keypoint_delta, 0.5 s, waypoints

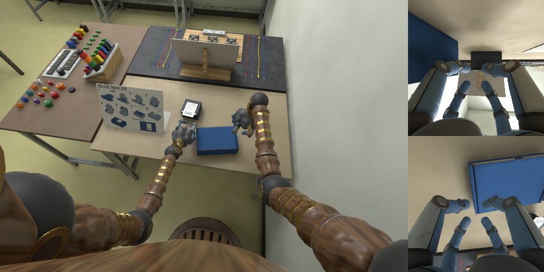R 210 955 599, -15 98 10, -66 -17 73, 43, tips 0 -31 179, 31 0 179, 0 31 179, -31 0 179. L -95 1024 654, 24 46 86, -77 63 -12, 43, tips 0 31 179, 31 0 179, 0 -31 179, -31 0 179. Base. Camera 1111, 0 87 50, 100 0 0

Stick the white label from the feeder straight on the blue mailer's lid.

R500500500503501497497500504t500500500i500500500m500500500r500500500 L465497529504497500497503499t500500500i501500499m499499500r500500500 B500500500
